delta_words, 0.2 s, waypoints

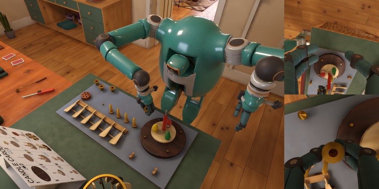R 28 745 651, 12 99 8, 68 -2 -73, 11, tips 0 -15 145, 12 13 147, -12 14 146. L 358 544 426, 0 100 0, -43 0 -90, 50, tips 0 34 145, 12 -33 147, -12 -33 147. Base. Camera 850, 0 69 72, 100 0 0

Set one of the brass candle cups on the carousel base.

R right 30 up 80 near 50 tipnear 1 cw 33 close 11t500510496i500491496m500492497 L up 1 away 1 open 1t500499500i500499500m500499500 B500500500
